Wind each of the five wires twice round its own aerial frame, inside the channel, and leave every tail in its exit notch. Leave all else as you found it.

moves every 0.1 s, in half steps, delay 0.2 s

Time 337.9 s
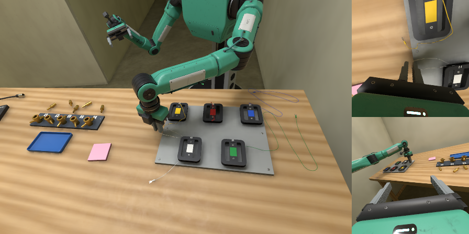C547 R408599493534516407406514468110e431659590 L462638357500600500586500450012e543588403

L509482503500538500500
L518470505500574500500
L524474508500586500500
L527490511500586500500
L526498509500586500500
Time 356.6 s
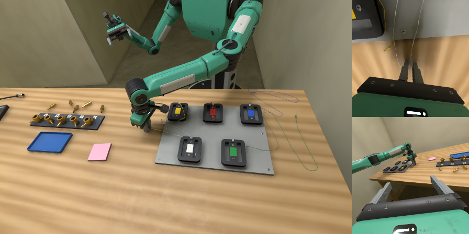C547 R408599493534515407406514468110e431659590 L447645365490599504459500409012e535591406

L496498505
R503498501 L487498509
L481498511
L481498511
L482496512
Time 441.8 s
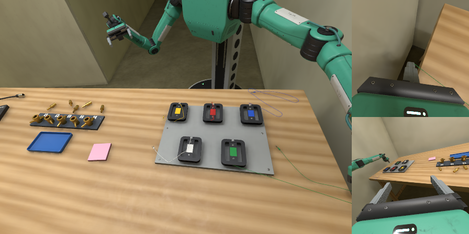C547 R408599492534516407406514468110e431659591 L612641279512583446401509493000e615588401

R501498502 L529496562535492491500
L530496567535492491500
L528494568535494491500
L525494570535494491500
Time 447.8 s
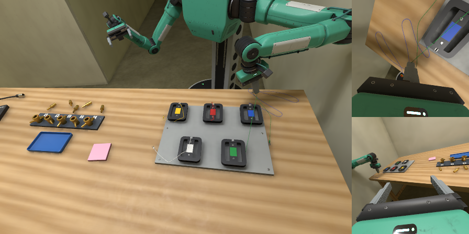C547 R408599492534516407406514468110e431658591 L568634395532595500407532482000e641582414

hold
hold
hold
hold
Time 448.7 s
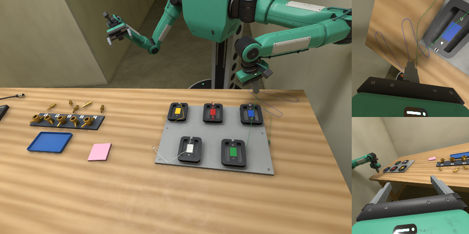C547 R408599492534516407406514468110e431658591 L568634395532595501407532483000e641582414

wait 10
L489502509499498503500
L479506516501498504500
L475508517502498506500
L471508517500498507500
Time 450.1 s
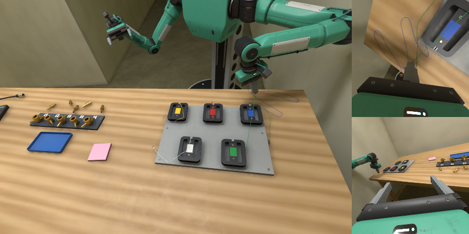C547 R408599492534516407406514468110e431658591 L566634396531595501407530482000e640582414

L456504520498496508500
L441500523501494512500
L432498521502494513500
L430498518502494513500
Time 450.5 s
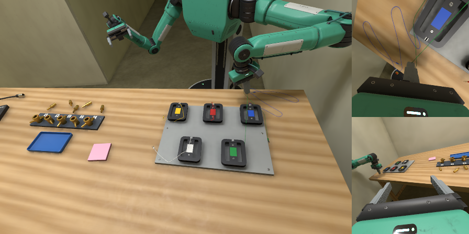C547 R408599492534516407406514468110e431658591 L557636399525597501405525480000e636583411

L430498513500494514500
L430496511501492516500
L441496506500494514500
L455496504501496512500
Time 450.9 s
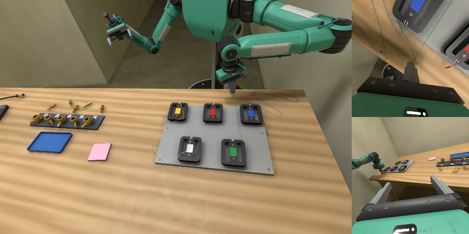C547 R408599492534516407406514468110e431658591 L542636402515599502404515475000e627585406

L473496503
hold
hold
L501498504
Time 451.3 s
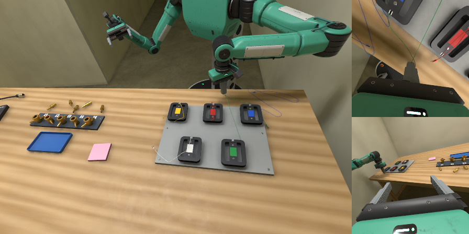C547 R408599492534516407406514468110e431658591 L534636402509600503404509473000e622586403

L498496504
L491484501501498502500
L484470501501498504500
L477464498501498504500e484488491
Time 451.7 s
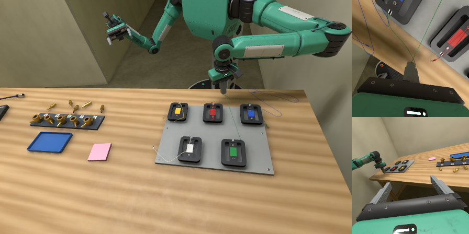C547 R408599492534516407406514468110e431658591 L533635402508600503404509473000e621586403

L476464497502496503500
L473466496503496505500
L468466492502496506500
L456458484501494509500
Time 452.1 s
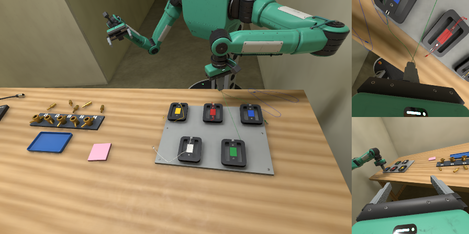C547 R408599492534516407406514468110e431659591 L529628401505600505405506470000e618584402

L438454476502492511500
L425468471500492507500
L418488468499490503500
L418498463499488503500
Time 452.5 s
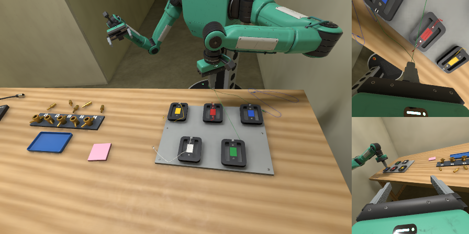C547 R408599492534516407406514468110e431659591 L517620396498600506406501466000e611583399

L421500457498488504500
L426506453497490502500
L429514451497490502500
L432530452497490502500e431506498
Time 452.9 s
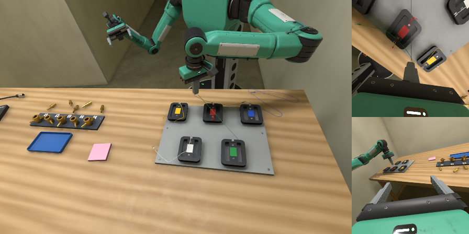C547 R408599492534516407406514468110e431659591 L500620387496600506409499458000e594583396

L438544455497490502500e438510501
L445548450497490502500e442514503
L450546447497492502500
L459534450497494502500
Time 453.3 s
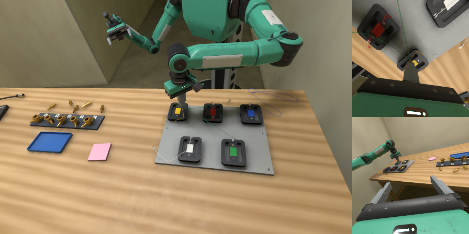C547 R408599492534516407406514468110e431658591 L486628376496600504413498451000e579585395

L472524458497494502500
L484512477
hold
hold
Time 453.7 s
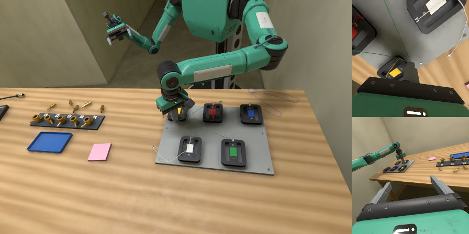C547 R408599492534516407406514468110e431658591 L478635366495600503415497447000e568587396

hold
hold
hold
L491506497501498504500
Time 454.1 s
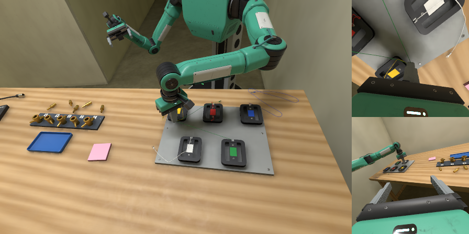C547 R408599492534516407406514468110e431658591 L478635365494600502415497447000e568587396

L483512492503496508500
L479514487502496503500
L478510478500494500500
L471496457498486504500
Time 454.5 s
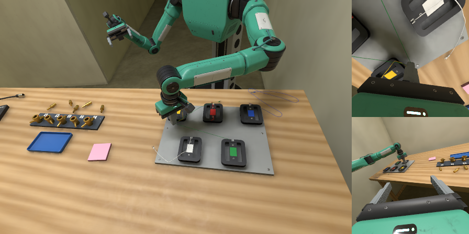C547 R408599492534516407406514468110e431658591 L476637363492600503417495445000e567588396

L466482434499480510500
L469476422500476514500
L474476418499474513500
L482476418493472507500
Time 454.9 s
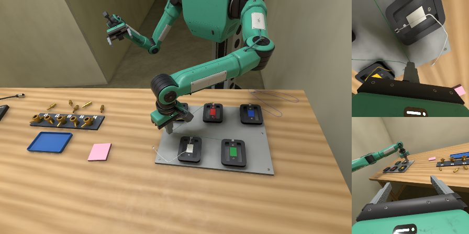C547 R408599492534516407406514468110e431658591 L472636350490599502425494435000e558587398

L488480424488472503500
L492486431481474503500
L496490436474476508500
L502494434473476513500
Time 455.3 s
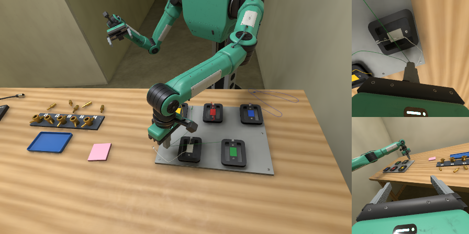C547 R408599492534516407406514468110e431658591 L471633332487599495441488420000e544583402

L508496432475476519500
L512502432476476521500
L517508431477476520500
L523514430477474520500
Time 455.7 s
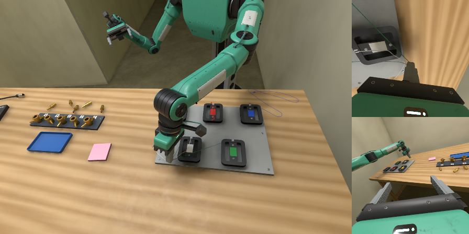C547 R408599492534516407406514468110e431658591 L475633317483595474459469414000e545583402

L530516430477474520500
L540518430480474521500
L548516432482472519500
L559512434484472520500
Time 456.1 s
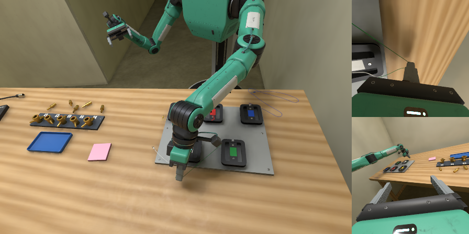C547 R408598492534516407406514468110e431658591 L483637303479588457481453413000e551586400

L567508441487472521500
R500500500 L575502447492470520500
L578498455498470518500
L577498463501468516500
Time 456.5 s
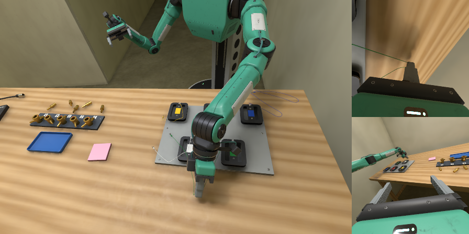C547 R408599493534515407406514468110e431658591 L498639291480582446508446416000e560589397

L572500471506468516500
L566500480507468514500
L566500487509468513500
L563500494511468512500
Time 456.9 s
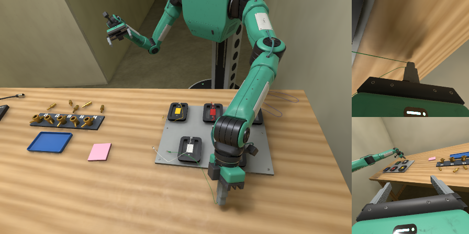C547 R408599493534515407406514468110e431658591 L513639286484582446534453419000e568589396

R501498502 L559500499513468513500
L557500506514468510500
L557500510517468508500
L555500514519470507500
